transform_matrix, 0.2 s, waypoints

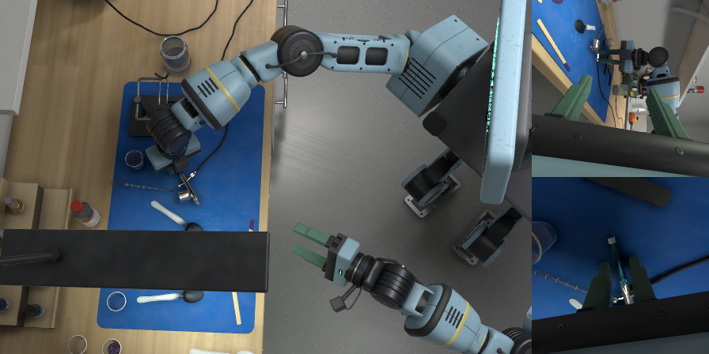R 672 -514 17, 8 -4 -100, -97 22 -9, 24. L 605 -169 145, 31 -94 -15, -26 -24 94, 70. Camera 821 30 1484, -18 -25 -95, -74 68 -3
right matrix: -0.225 -0.971 0.080 0.672 -0.974 0.223 -0.039 -0.514 0.020 -0.086 -0.996 0.017; gripper: 0.024
left matrix: 0.917 -0.256 0.307 0.605 0.249 -0.235 -0.940 -0.169 0.313 0.938 -0.152 0.145; gripper: 0.070

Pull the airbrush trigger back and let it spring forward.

right matrix: -0.227 -0.959 0.171 0.658 -0.974 0.220 -0.059 -0.501 0.019 -0.180 -0.984 0.066; gripper: 0.038
left matrix: 0.919 -0.254 0.303 0.605 0.244 -0.240 -0.940 -0.169 0.311 0.937 -0.158 0.145
